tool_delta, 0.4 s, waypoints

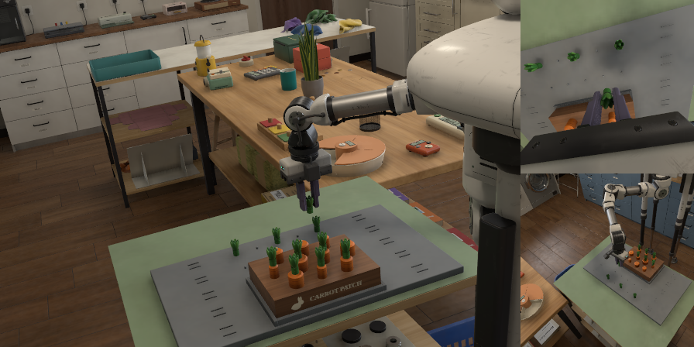R 39 642 1285, 0 100 2, 94 -1 34, 20. Base. Camera 784, -5 39 92, 99 12 0

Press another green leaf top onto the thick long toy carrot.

R381516494500498500494 B500500500
